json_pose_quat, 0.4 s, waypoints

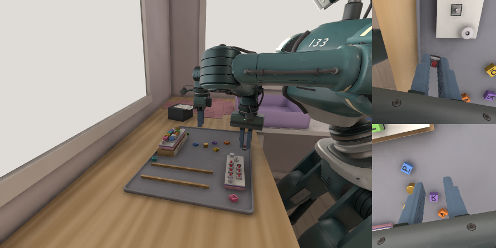R 413 -234 93, 0 0 -100, -11 -99 0, 28. L 241 -95 59, 0 0 -100, 95 -33 0, 13. Base. Camera 376 629 390, 11 -94 -33, -99 -12 0
{"right": {"position": [0.413, -0.234, 0.093], "rotation": [0.002, -0.998, 0.057, -0.001], "gripper": 0.028}, "left": {"position": [0.241, -0.095, 0.059], "rotation": [0.000, -0.814, -0.581, 0.002], "gripper": 0.013}, "base": [0.000, 0.000, 0.000]}

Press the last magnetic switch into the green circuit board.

{"right": {"position": [0.413, -0.233, 0.093]}, "left": {"position": [0.268, -0.013, 0.064], "rotation": [0.001, -0.752, -0.659, -0.001], "gripper": 0.000}}
